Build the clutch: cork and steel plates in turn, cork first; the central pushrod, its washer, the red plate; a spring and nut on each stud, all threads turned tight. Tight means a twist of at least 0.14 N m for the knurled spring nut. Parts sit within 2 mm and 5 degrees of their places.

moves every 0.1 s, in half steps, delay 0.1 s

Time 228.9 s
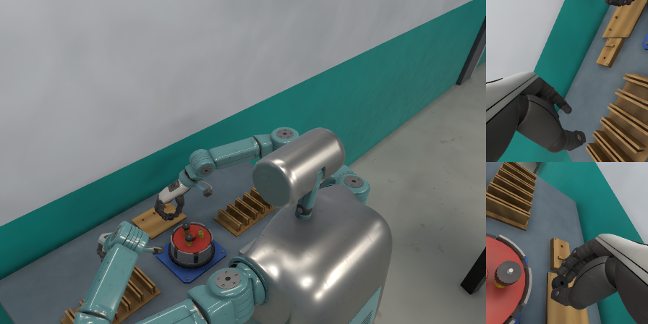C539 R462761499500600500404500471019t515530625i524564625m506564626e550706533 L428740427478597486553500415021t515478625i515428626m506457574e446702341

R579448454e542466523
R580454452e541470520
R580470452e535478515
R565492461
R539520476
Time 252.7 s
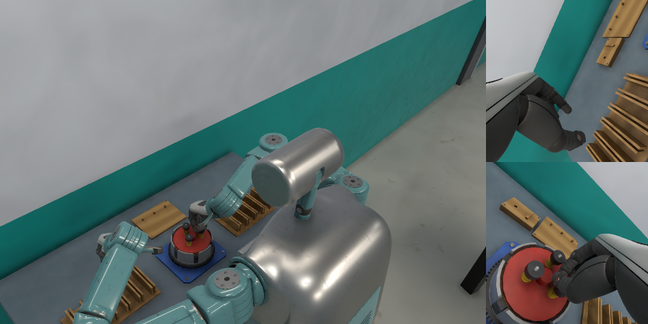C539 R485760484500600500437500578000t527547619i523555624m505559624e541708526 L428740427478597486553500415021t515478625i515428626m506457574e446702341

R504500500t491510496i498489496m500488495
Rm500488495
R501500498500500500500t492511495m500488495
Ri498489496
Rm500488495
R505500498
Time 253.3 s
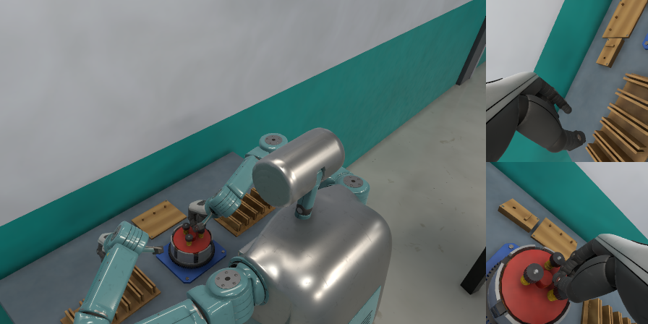C539 R484760485499600500438499578000t526547619i523555625m506557624e541708526 L428740427478597486553500415021t515478625i515428626m506457574e446702341

Rt496509495i498489496
Rt495502498i499495498m500494496
Rt492486502i501508501m500506499
Rt490472504i501519502m500516500
Rt490470505m500518502
Rt488470505i500515500m500514501
Rt489478502i501511500m500506501
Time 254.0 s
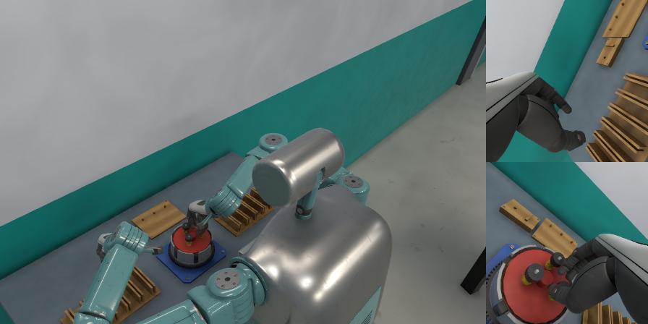C539 R484760484499600500437499578030t519525623i523569627m506571625e540708526 L428740427478597486553500415021t515478625i515428626m506457574e446702341

Rt496494501i501507499
Rt500502500i501503499
Rt502506500
R498498499t502505500
R504474502501496498500
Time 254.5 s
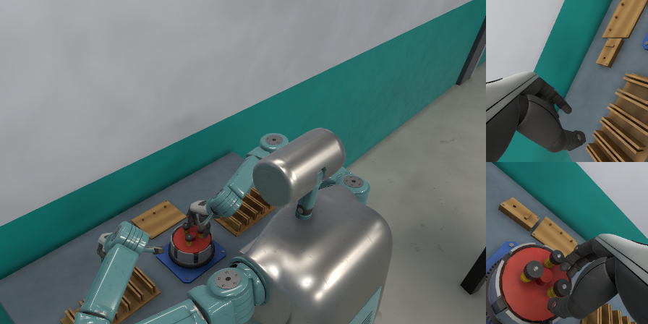C539 R485760485499600500437500578043t514517624i524575625m506575626e541708526 L428740427478597486553500415021t515478625i515428626m506457574e446702341

R512444507502494496500i501501500e510440513
R529436528504488495500i500499500e532404527
R545442552508482492500i500498500e558416541
R555456570508480491500e582444551
R557466575508478491500
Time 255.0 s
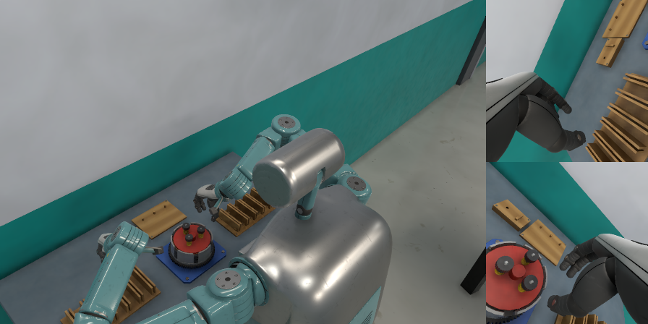C539 R491748491503600504431499572042t515519624i524576625m506575626e547693531 L428740427478597486553500415021t515478625i515428626m506457574e446702341

R557472573510478491500
R555476570510480491500
R546482559508484492500
R536488547505488493500
R523492528504492495500
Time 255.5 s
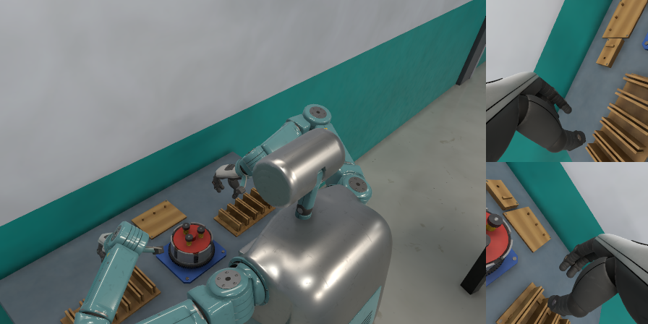C539 R506741511509599513418500557041t515519624i524575625m506575626e572688542 L428740427478597486553500415021t515478625i515428626m506457574e446702341

hold
hold
hold
hold
hold
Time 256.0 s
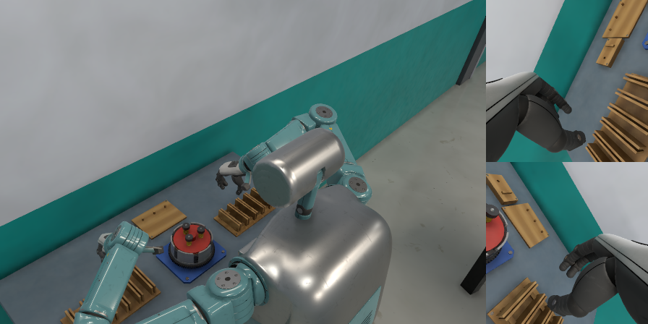C539 R508740513510598515417500555041t515519624i524575625m506575626e577688543 L428740427478597486553500415021t515478625i515428626m506457574e446702341

hold
hold
hold
hold
hold
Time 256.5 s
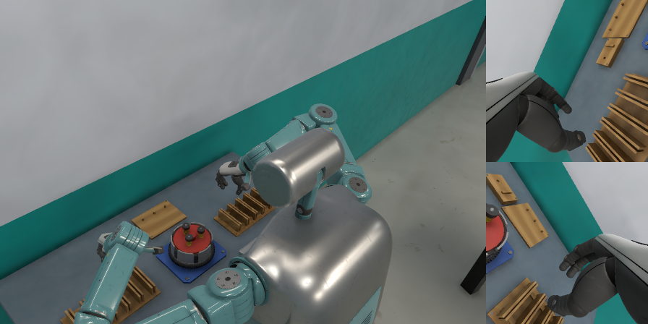C539 R508740513510598515417500555041t515519624i524575625m506575626e577687543 L428740427478597486553500415021t515478625i515428626m506457574e446702341

done
